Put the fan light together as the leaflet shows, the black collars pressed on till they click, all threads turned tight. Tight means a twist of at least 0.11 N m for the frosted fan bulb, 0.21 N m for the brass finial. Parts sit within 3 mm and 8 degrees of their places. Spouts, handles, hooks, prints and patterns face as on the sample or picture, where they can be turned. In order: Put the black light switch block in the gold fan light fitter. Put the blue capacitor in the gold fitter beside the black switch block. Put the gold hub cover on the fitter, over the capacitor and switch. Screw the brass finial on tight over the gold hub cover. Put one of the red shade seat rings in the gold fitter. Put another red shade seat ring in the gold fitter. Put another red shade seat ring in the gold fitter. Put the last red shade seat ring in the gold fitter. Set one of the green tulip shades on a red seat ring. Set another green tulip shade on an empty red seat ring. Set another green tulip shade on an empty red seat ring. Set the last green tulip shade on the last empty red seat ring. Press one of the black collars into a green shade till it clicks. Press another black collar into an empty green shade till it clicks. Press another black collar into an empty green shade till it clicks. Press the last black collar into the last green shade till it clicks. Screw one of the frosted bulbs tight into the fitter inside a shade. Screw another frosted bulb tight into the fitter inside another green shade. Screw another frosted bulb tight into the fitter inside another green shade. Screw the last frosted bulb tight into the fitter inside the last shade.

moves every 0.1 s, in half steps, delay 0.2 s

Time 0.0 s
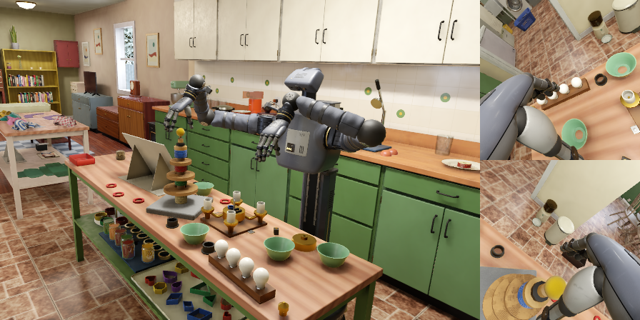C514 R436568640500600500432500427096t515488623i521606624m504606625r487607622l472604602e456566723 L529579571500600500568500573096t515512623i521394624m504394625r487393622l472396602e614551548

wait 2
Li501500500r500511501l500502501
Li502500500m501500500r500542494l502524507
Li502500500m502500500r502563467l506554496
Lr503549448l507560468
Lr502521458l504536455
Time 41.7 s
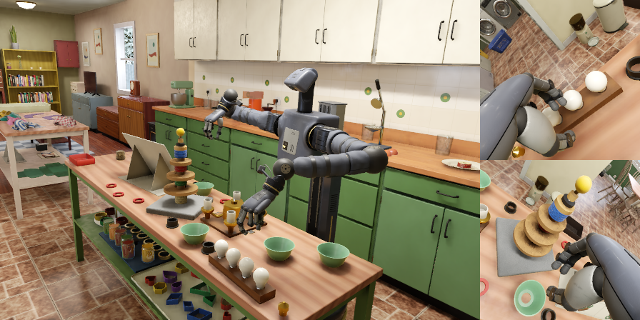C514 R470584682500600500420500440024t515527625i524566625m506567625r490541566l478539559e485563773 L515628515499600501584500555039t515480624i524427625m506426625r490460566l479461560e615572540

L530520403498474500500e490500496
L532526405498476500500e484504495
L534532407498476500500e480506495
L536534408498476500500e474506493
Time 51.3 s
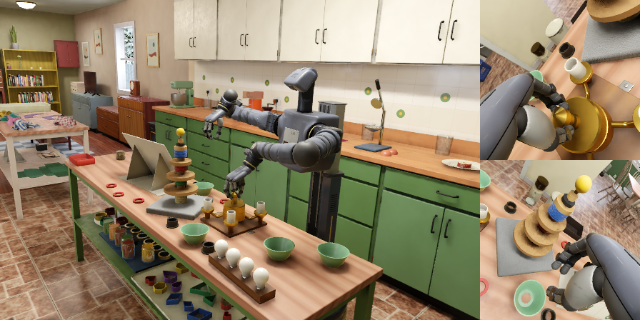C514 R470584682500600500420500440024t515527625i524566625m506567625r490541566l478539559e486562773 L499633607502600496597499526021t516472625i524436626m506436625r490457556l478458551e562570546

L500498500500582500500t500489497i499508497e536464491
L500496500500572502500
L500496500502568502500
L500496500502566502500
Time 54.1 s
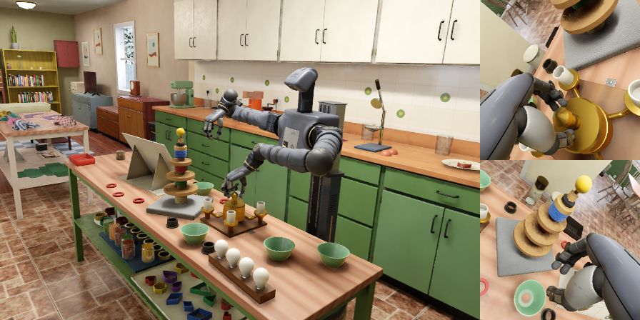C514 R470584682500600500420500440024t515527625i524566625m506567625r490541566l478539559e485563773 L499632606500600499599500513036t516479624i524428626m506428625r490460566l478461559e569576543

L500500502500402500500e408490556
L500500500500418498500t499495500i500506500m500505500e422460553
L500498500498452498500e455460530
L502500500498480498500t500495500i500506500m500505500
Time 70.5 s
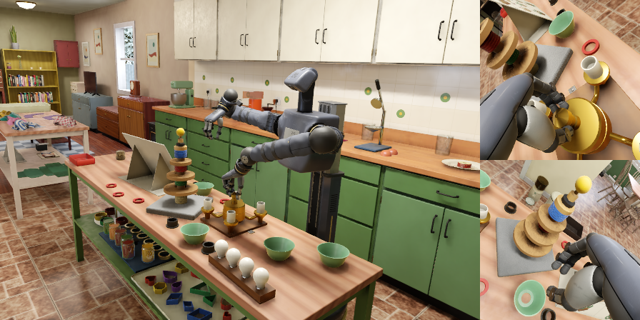C514 R470584682500600500420500440024t515527625i524566625m506567625r490541566l478539559e485563773 L499632607500600500559499420023t515473624i524435625m506434625r489457556l478459551e573557543

L500500500500600500500
L500500500500602500500e423520535
L500500500500604500500
L500500500500604500500e420506547
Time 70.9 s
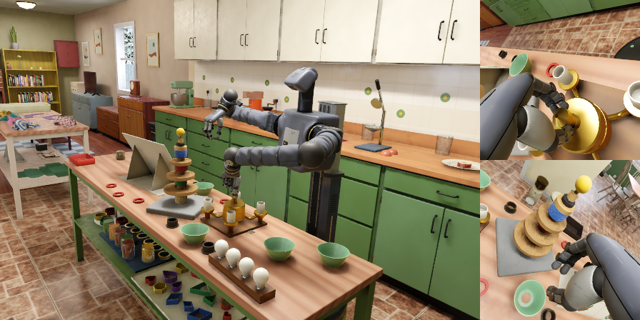C514 R470584682500600500420500440024t515527625i524566625m506567625r490541566l478539559e485563773 L499632606500600500496500400023t515473624i524435625m506434625r489457556l478459551e564570545

L500500500500604500500
L500500502498604500500e428482557
L500500502498604500500
L502500500498606500500e446482552
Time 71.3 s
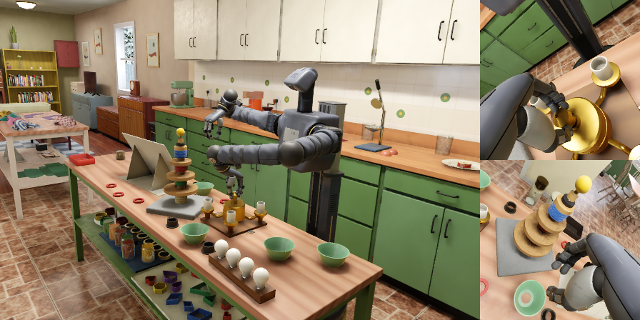C514 R470584682500600500420500440024t515527625i524566625m506567625r490541566l478539559e485563773 L499632606500600501428501430023t515473624i524435625m506434625r489457556l478459551e548572554

L502500500498606502500e456472548
L502500500496590502500t500493498i499504499m500503499l500499500e466460541
L502498500496554500500t500499500i500501500m500501500l500499500
L500500500498506500500t500501500i500499500m500499500l500501500
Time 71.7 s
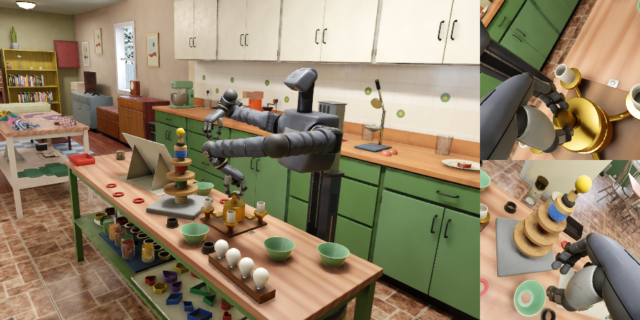C514 R470585682500600500420500440024t515527625i524566625m506567625r490541566l478539559e485563773 L499632607500600501400500498024t515473624i524435625m506434624r489457556l478459551e536568565

L500500498498448500500t499502500i500497500m500497500l500501500
L500500498500408500500t499503500i500496500m500496500e533510463
L502500498500392500500
L502500498500390502500t500502500i500497500m500498500r500501502l501500501e560498444
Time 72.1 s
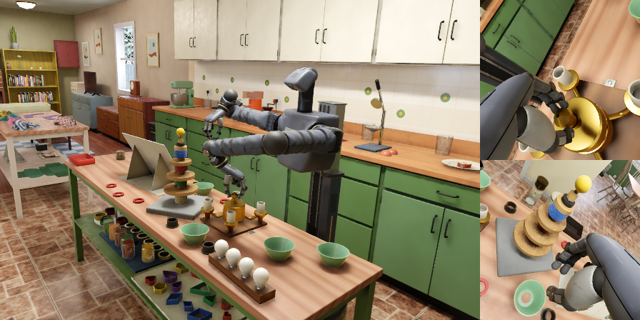C514 R470584682500600500420500440024t515527625i524566625m506567625r490541566l478539559e485563773 L499632607500600500401500487028t515475624i524432625m506432625r489457556l478459551e535566567

L502500498500388500500r500500504l502502503
L500500498500388500500m500499500r500501503l501501505e578496441
L500500500500390500500r501502507
L500500500500390502500m500499501l500500502e584488451
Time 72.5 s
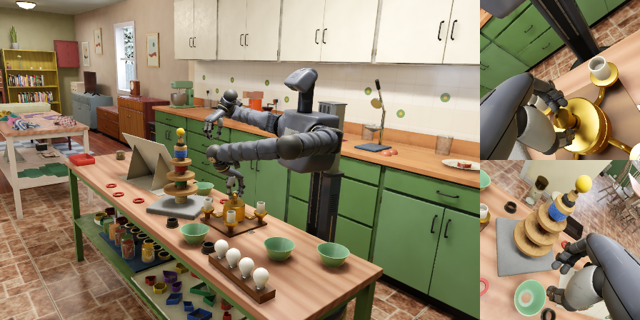C514 R470584682500600500420500440024t515527625i524566625m506567625r490541566l478539559e485563773 L499632607501600500441500419034t515478624i524429625m506429625r489458559l479461553e546567556

L502500498500390502500l500500502
L502498498500394502500r500500502e577466469
L502500500500404502500i499500500l500500502
L500500502500414502500e538438496
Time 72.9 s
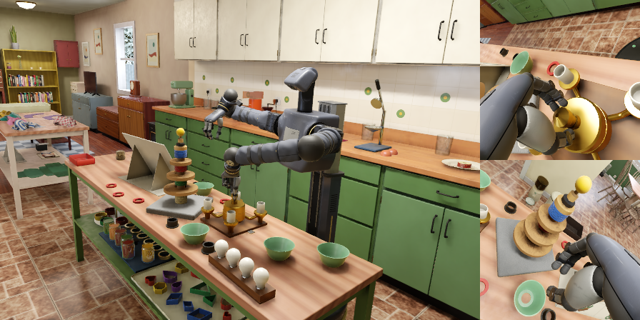C514 R470584682500600500420500440024t515527625i524566625m506567625r490541566l478539559e485562773 L499633606501600500517499402034t515478624i524429625m506428626r490460565l478461557e563565545

L500498502500426502500l501500502e516422511
L500498502500440500500
L502498502502450500500e499456514
L502500502502452500500e506492500
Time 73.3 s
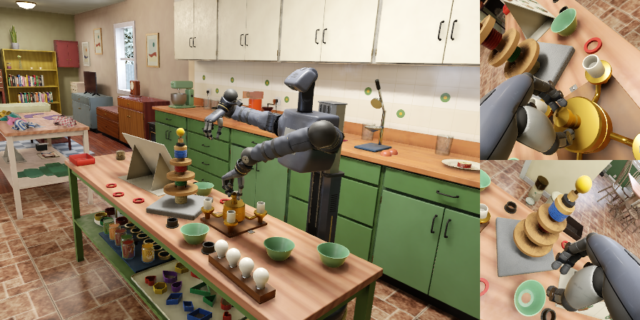C514 R470584682500600500420500440024t515527625i524566625m506567625r490541566l478539559e485563773 L499632606500600499570500428034t515478624i523429625m506428626r490460566l479461559e572552544

L500500500500450500500e510528488
L498500498500442500500
L498500498500432500500
L498498500500426502500
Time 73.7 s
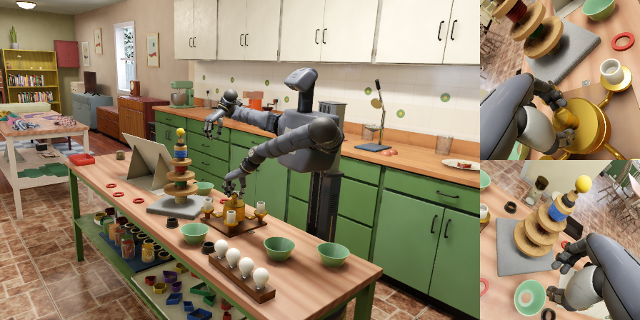C514 R470584682500600500420500440024t515527625i524566625m506567625r490541566l478539559e485563773 L499633607501600500591499457034t515478624i523429625m506428626r490460566l479461560e572549545

L498498502500414502500e449518516
L498500500500400500500
L498500500500390500500e402506548
L498500502500388500500
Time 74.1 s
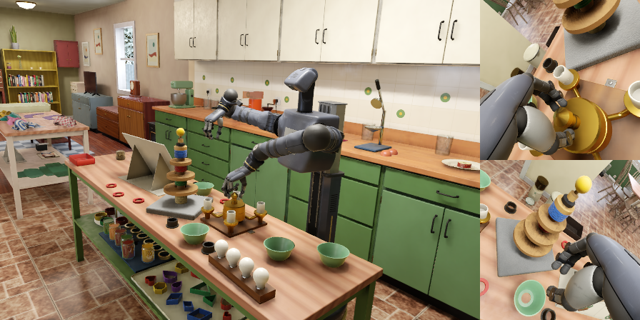C514 R470584682500600500420500440024t515527625i524566625m506567625r490541566l478539559e485563773 L499632606500600500599500515034t515478624i523429625m506428626r490460566l479461560e567556545

L500500502500390500500e404510564
L502502500500394498500t500497500i500503500m500504500
L502502500500426498500t500495500i500505500m500506500
L502502502500464498500m500506500
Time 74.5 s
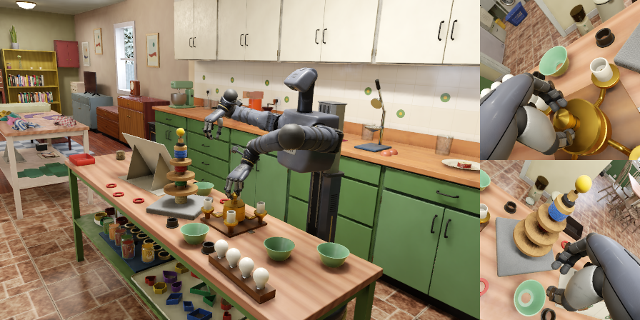C514 R470585682500600500420500440024t515527625i524566625m506567625r490541566l478539559e485563773 L499632607499600501558500582034t515478624i523429625m506428626r490460566l479461560e548558556

L502500500t500496500i500505500m500506500
Lt500501500i500505500m500501499
Lt500497499i500501499m500503498
Lt500491498i500502499m500505498r500500498l500500498
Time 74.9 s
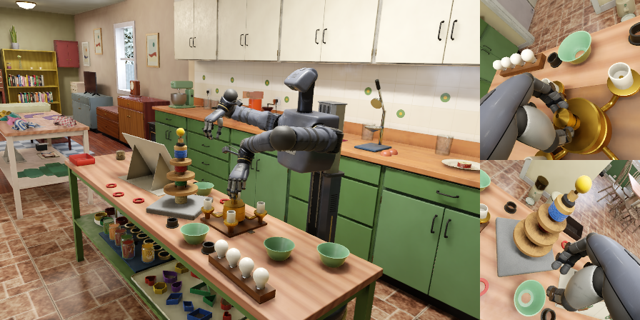C514 R470584682500600500420500440024t515527625i524566625m506567625r490541566l478539559e485563773 L499632607499600500535500593026t515474625i524434626m507434626r490460566l479461560e541560561

L500500500500504498500t501489498r500500497
L500500500500538500500t501491498i499503499l501500497e520484487
L500500500500578500500t501491498i499504499m499505498r500500497
L500500500500598500500r500500497l501500498
L500500498500602500500t500491498m500506498r500500497l500500498e586488443
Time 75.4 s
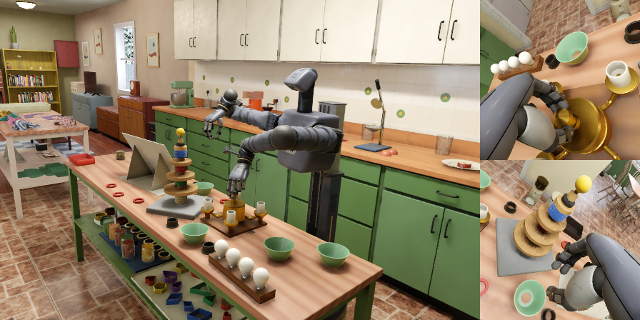C514 R470584682500600500420500440024t515527625i524566625m506567625r490541566l478539559e485563773 L499632607500600500545500589024t515473624i524434625m507434626r490460563l479461557e542559560

L500500500500604502500t499490498r500500497l500500498
L500500500500604502500t499489497i500505499l500500498e594494454
L500500500500600500500t499488497r499499497l500499498
L502500500500594500500t500487497m500506498l500499498e555472486
